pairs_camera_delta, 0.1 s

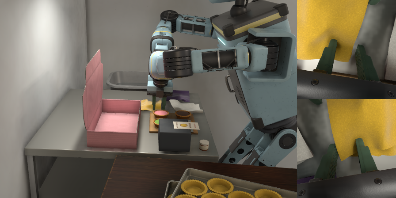R 48 9 1604, -5 98 17, -100 -6 1, 32. L 47 37 1527, -4 85 52, 100 6 -2, 32. Base. Camera 580, 3 -94 -35

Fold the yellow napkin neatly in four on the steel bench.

R: position x=+1 y=+5 z=+2 rotation rx=-0.1 ry=+0.2 rz=-0.5 grip=-3 | L: position x=+1 y=+5 z=+1 rotation rx=+0.0 ry=+0.4 rz=-1.0 grip=-2
